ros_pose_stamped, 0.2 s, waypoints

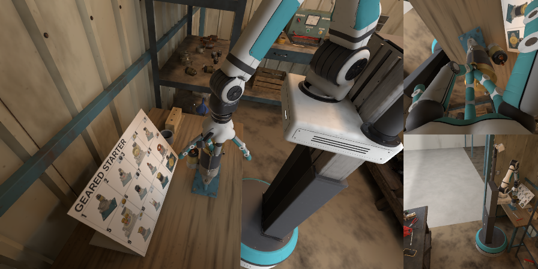R 359 243 1020, 0 -1 -100, 31 -95 1, 0, tips 0 -7 145, 111 -36 130, 5 11 143, -4 3 138, -110 -36 130. Camera 326 664 1498, 14 -70 -70, -96 -27 8
pose: {position: {x: 0.3588, y: 0.2430, z: 1.0197}, orientation: {x: 0.988, y: 0.155, z: -0.002, w: 0.004}}
gripper: {position: 0.0001}
thumb: {thumb_x: 0.0000, thumb_y: -0.0075, thumb_z: 0.1452}
index: {index_x: 0.1106, index_y: -0.0363, index_z: 0.1299}
middle: {middle_x: 0.0047, middle_y: 0.0109, middle_z: 0.1431}
ring: {ring_x: -0.0041, ring_y: 0.0026, ring_z: 0.1384}
little: {little_x: -0.1101, little_y: -0.0357, little_z: 0.1303}

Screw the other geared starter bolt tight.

pose: {position: {x: 0.3634, y: 0.2461, z: 1.0193}, orientation: {x: 0.997, y: -0.075, z: 0.003, w: 0.001}}
gripper: {position: 0.0000}
thumb: {thumb_x: 0.0000, thumb_y: 0.0013, thumb_z: 0.1400}
index: {index_x: 0.1119, index_y: -0.0368, index_z: 0.1290}
middle: {middle_x: 0.0019, middle_y: 0.0023, middle_z: 0.1381}
ring: {ring_x: 0.0010, ring_y: 0.0000, ring_z: 0.1350}
little: {little_x: -0.1119, little_y: -0.0362, little_z: 0.1287}
